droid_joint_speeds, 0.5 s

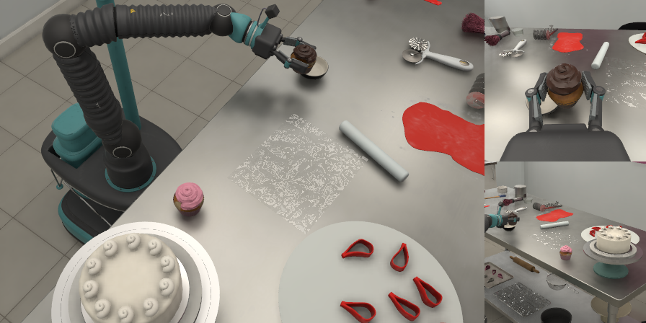R joints -43 -14 109 -76 32 -100, 518 267 993, 96 20 -19, 21 -98 1, 58. Torso joints 153. Camera 855 -585 1800, -30 50 -81, 83 55 4

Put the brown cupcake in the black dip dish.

[-0.10, 0.14, -0.03, -0.21, -0.05, 0.23, 0.40, 0.000]
